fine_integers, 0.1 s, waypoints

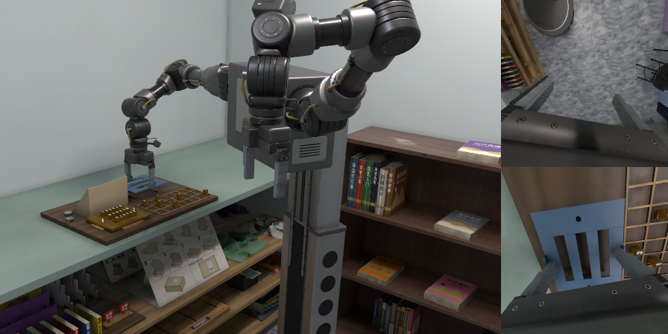R 314 -567 76, -1 0 -100, -50 87 1, 108. L 384 503 420, 0 0 -100, 0 100 0, 110. Base. Camera 888 1362 762, -46 -84 -30, -88 47 4
31356,-56654,7551,8150,-30298,-69,10841,38369,50276,42042,5,-31407,-31,11000,0,0,0

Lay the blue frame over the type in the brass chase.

27557,-48936,9551,8040,-30367,-35,10991,38267,50392,41985,5,-31417,-11,11000,-4,-1,1
